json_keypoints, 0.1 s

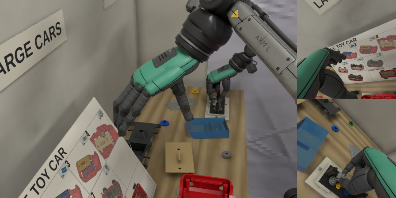R 207 -527 51, 3 -2 -100, 97 -23 4, 2, tips 15 34 124, 16 57 126, 7 44 66, -10 41 59, -22 41 54. L 510 -10 340, 0 0 -100, -100 0 0, 96, tips 15 12 123, 21 -106 124, 4 -106 125, -13 -107 122, -28 -104 102. Base. Camera 585 465 654, -12 -86 -50, -99 15 -3
{"right": {"points": [202.7, -525.0, 171.4, 196.1, -524.8, 51.1, 217.4, -529.8, 51.9], "thumb": [15.0, 33.6, 124.3], "index": [16.0, 56.6, 126.0], "middle": [6.6, 44.3, 66.4], "ring": [-10.3, 41.2, 58.9], "little": [-21.9, 41.0, 53.6]}, "left": {"points": [509.8, -10.4, 459.5, 452.1, -10.5, 339.4, 568.1, -10.4, 339.6], "thumb": [15.1, 12.0, 123.1], "index": [21.1, -105.7, 124.2], "middle": [4.0, -106.2, 125.3], "ring": [-12.5, -106.9, 121.6], "little": [-28.1, -104.4, 102.2]}, "base": [0.0, 0.0, 0.000]}

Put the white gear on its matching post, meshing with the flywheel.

{"right": {"points": [203.4, -533.4, 201.1, 194.6, -531.4, 80.6, 220.7, -538.2, 81.7], "thumb": [15.0, 29.1, 124.3], "index": [15.5, 62.6, 125.9], "middle": [6.6, 44.3, 67.3], "ring": [-10.4, 41.3, 59.7], "little": [-21.7, 41.0, 54.1]}, "left": {"points": [510.2, -10.5, 459.1, 452.4, -10.4, 339.0, 568.4, -10.3, 339.2]}}
